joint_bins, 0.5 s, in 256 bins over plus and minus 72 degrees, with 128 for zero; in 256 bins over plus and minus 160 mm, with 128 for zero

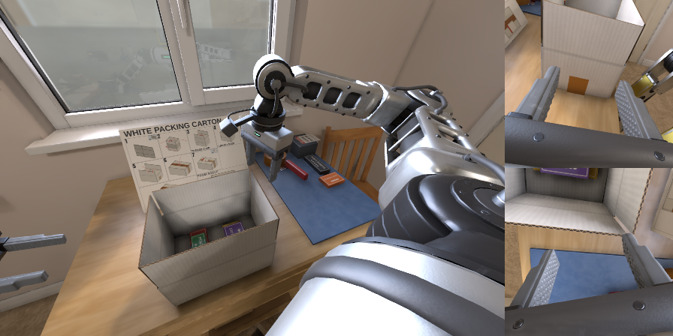R joints 92 77 -75 128 -83 100 -38, 338 -298 251, 8 0 -100, 100 0 8, 68. L joints 47 33 -35 70 123 -98 -82, 456 126 199, -34 -90 -26, -93 36 0, 60. Torso joints 388. Base. Head -42 38. Camera 104 -58 514, 59 -53 -62, -67 -74 0

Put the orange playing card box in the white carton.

124 140 129 132 122 125 183 165 128 128 128 128 128 128 128 139 128 128 128 128 128 128
